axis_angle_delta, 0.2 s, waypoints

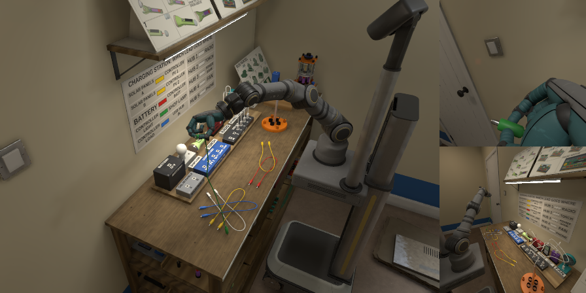R 405 588 469, -12 85 -51, 99 14 0, 2, tips 15 28 91, 15 46 92, 5 38 52. Base. Camera -6 1222 1002, 37 -71 -60, -89 -46 0

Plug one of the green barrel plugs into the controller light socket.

position: 0.1 -2.6 3.3; rotation: 0.21 0.17 0.96 1.8; gripper: 0.0; thumb: 0.2 1.2 -0.6; index: 0.3 -1.2 -0.8; middle: 0.0 0.0 0.0
base: 0.0 0.0 0.0
